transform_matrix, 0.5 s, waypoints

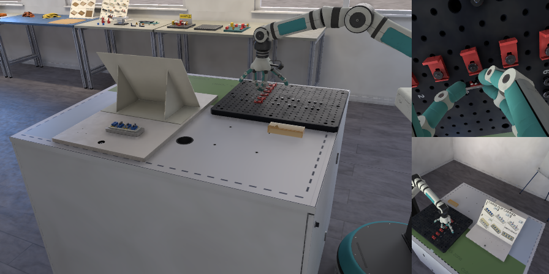R 706 -304 42, 0 0 -100, 100 6 0, 148, tips 0 -118 127, 10 -3 147, 6 8 147, -69 95 129, -22 -9 145. Base. Camera 778 1357 624, 11 -88 -45, -99 -10 -4
matrix: -0.061 0.998 0.002 0.706 0.998 0.061 -0.003 -0.304 -0.003 0.002 -1.000 0.042; gripper: 0.148; thumb: 0.000 -0.118 0.127; index: 0.010 -0.003 0.147; middle: 0.006 0.008 0.147; ring: -0.069 0.095 0.129; little: -0.022 -0.009 0.145
base: 0.000 0.000 0.000

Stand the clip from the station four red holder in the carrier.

matrix: 0.438 0.883 0.171 0.678 0.890 -0.453 0.060 -0.188 0.130 0.126 -0.983 0.101; gripper: 0.146; index: 0.008 -0.002 0.146; middle: 0.005 0.005 0.145; little: -0.019 -0.008 0.144
